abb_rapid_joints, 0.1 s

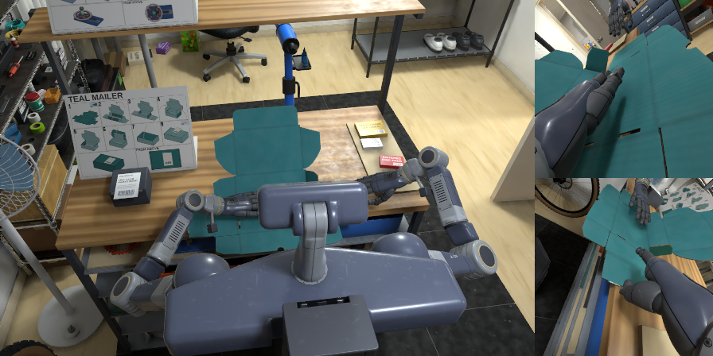R joints 69 68 -63 80 104 -96 -67, 458 -317 906, 2 10 -100, 21 97 10, 63, tips 20 72 107, 27 146 94, 4 154 101, -17 145 98, -39 125 83. L joints 55 56 -77 90 101 -63 -55, 487 90 850, 8 -35 -93, -22 91 -36, 27, tips 55 -104 74, 27 -143 98, 5 -150 106, -17 -144 98, -40 -125 83. Torso joints 483. Base. Camera -391 112 1926, 70 -6 -71, -11 -99 -2
T_ROB_R: MoveAbsJ [68.6,68.3,-63.2,80.1,103.7,-96.2,-66.9], vmax, fine, tool0;
T_ROB_R: g_MoveTo 62.7;
T_ROB_R: Set_thumb [19.8,72.2,107.0];
T_ROB_R: Set_index [27.2,145.7,94.2];
T_ROB_R: Set_middle [4.2,154.2,101.4];
T_ROB_R: Set_ring [-17.4,144.8,97.6];
T_ROB_R: Set_little [-38.8,124.7,83.3];
T_ROB_L: MoveAbsJ [54.6,56.1,-77.2,90.1,100.6,-62.8,-55.2], vmax, fine, tool0;
T_ROB_L: g_MoveTo 27.0;
T_ROB_L: Set_thumb [55.3,-104.2,74.2];
T_ROB_L: Set_index [26.6,-142.7,97.6];
T_ROB_L: Set_middle [5.0,-149.7,105.6];
T_ROB_L: Set_ring [-17.3,-144.1,98.4];
T_ROB_L: Set_little [-40.1,-124.7,83.3];
Set_torso [482.5];
Set_base [0.0,0.0,0.0];

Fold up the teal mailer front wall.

T_ROB_R: MoveAbsJ [78.8,64.0,-64.4,87.2,106.0,-98.7,-68.7], vmax, fine, tool0;
T_ROB_R: g_MoveTo 62.6;
T_ROB_R: Set_thumb [19.9,72.2,107.1];
T_ROB_R: Set_index [27.2,144.1,96.8];
T_ROB_R: Set_middle [3.5,156.2,98.7];
T_ROB_R: Set_ring [-18.1,145.1,97.3];
T_ROB_R: Set_little [-39.0,125.5,82.0];
T_ROB_L: MoveAbsJ [49.8,59.2,-73.0,77.2,108.9,-72.9,-68.9], vmax, fine, tool0;
T_ROB_L: g_MoveTo 29.1;
T_ROB_L: Set_thumb [54.8,-104.1,75.0];
T_ROB_L: Set_index [26.6,-143.2,97.0];
T_ROB_L: Set_middle [4.3,-153.5,101.8];
T_ROB_L: Set_ring [-17.5,-144.6,97.8];
T_ROB_L: Set_little [-40.0,-124.5,83.3];
Set_base [0.0,-0.1,0.0];
